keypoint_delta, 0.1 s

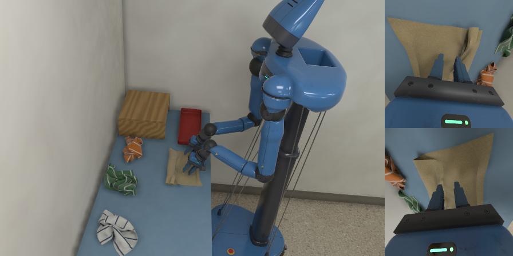R 91 1353 1588, -49 87 1, 87 49 -2, 27. L 87 1354 1438, -49 87 2, -87 -49 2, 27. Base. Camera 2245, 5 59 81, 100 -9 0

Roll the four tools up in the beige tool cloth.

R498490508519516500533509500 L501489507519516499532510499 B500500500
